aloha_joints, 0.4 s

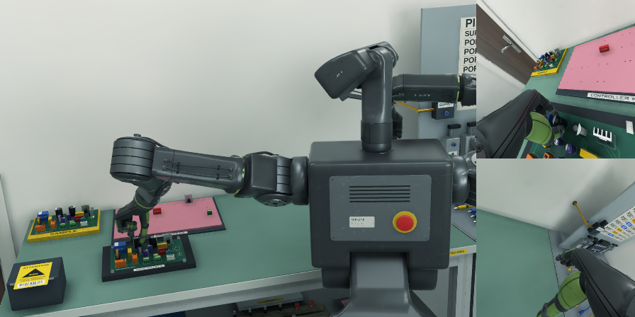R joints 113 22 -89 107 -103 99 -83, 459 -38 1054, 0 0 -100, 97 -26 0, 96, tips 15 -12 123, 21 106 124, 4 106 125, -13 107 122, -28 104 102. L joints 53 122 -81 118 50 -48 88, 238 638 869, 3 4 -100, -43 -90 -5, 7, tips 15 -32 125, 15 -64 126, 6 -44 69, -10 -41 61, -21 -40 55. Torso joints 349. Base. Camera -1204 83 1559, 94 17 -30, 15 -99 -7
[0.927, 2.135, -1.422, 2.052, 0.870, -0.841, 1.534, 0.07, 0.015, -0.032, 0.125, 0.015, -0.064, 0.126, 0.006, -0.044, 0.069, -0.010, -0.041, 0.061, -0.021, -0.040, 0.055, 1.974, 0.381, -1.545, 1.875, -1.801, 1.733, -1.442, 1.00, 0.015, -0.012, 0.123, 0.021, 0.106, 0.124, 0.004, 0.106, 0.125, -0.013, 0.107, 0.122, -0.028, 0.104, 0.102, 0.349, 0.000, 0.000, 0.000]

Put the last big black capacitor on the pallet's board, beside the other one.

[0.929, 2.129, -1.435, 2.052, 0.854, -0.838, 1.548, 0.00, 0.014, -0.037, 0.123, 0.016, -0.057, 0.124, 0.006, -0.044, 0.069, -0.011, -0.041, 0.060, -0.021, -0.040, 0.054, 1.974, 0.381, -1.545, 1.875, -1.801, 1.733, -1.442, 1.00, 0.015, -0.012, 0.123, 0.021, 0.106, 0.124, 0.004, 0.106, 0.125, -0.013, 0.107, 0.122, -0.028, 0.104, 0.102, 0.349, 0.000, 0.000, 0.000]
